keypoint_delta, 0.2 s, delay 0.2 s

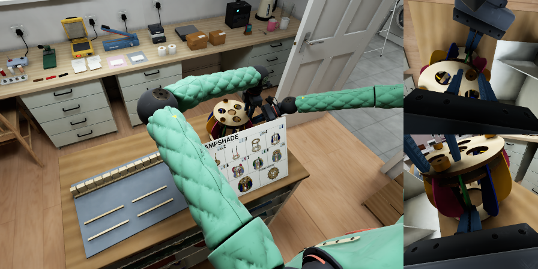R 287 879 844, -86 50 -11, -12 1 99, 3. L 252 780 820, 0 100 0, 26 0 -96, 36. Base. Camera 970, 2 76 65, 100 -3 0

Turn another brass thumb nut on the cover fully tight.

R500500500499500505500500496 L500503501490500532510501464 B500500500
